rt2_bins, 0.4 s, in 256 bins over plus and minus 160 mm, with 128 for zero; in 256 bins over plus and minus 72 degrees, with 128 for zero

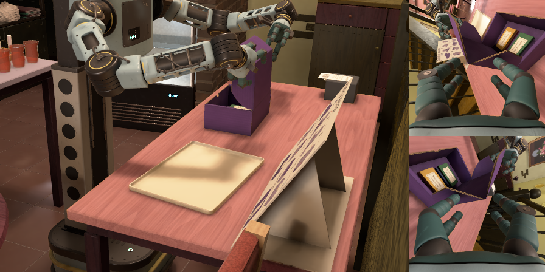R 552 -136 998, 4 91 -41, 41 36 84, 55, tips 18 -36 131, 19 35 131, -19 35 131, -19 -36 131. L 548 138 998, 6 -91 -41, -42 35 -84, 55, tips 19 36 132, 19 -35 131, -19 -35 131, -19 35 131. Base. Camera 923 -1469 1366, -33 86 -39, 93 37 3

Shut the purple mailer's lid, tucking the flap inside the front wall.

0 127 136 128 128 128 128 129 128 128 128 128 128 128 128 128 128 128 128 128 127 120 128 128 128 128 129 128 128 127 128 128 128 128 128 128 128 128 128 128 128 128
